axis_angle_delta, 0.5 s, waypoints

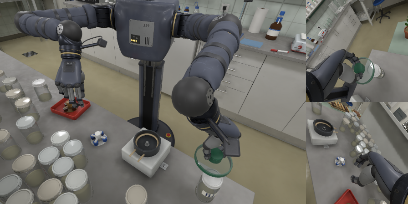R 538 -82 150, -1 -1 -100, 93 37 -1, 36, tips 15 21 124, 23 72 125, 6 72 125, -10 40 66, -21 40 59. L 627 377 156, 0 0 -100, 56 -83 0, 30, tips 16 -24 124, 24 -69 125, 6 -68 125, -10 -43 55, -22 -42 51. Base. Camera 931 272 535, -76 -18 -63, -27 96 5

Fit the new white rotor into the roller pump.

right position: 3.9 6.9 -3.9; rotation: 0.03 -0.05 1.00 8.9; gripper: 3.6; thumb: 0.0 0.0 0.0; index: 0.0 -0.1 0.0; middle: 0.0 0.0 0.0; ring: 0.0 0.0 0.0; little: 0.0 -0.1 0.1
left position: -0.1 0.0 -0.1; rotation: -0.51 0.17 -0.84 0.3; gripper: 1.5; thumb: 0.4 -4.3 -2.0; index: -0.3 2.4 -0.8; middle: 0.0 2.1 -0.9; ring: 0.0 0.0 0.0; little: 0.1 0.2 0.1
base: 0.0 0.0 0.0
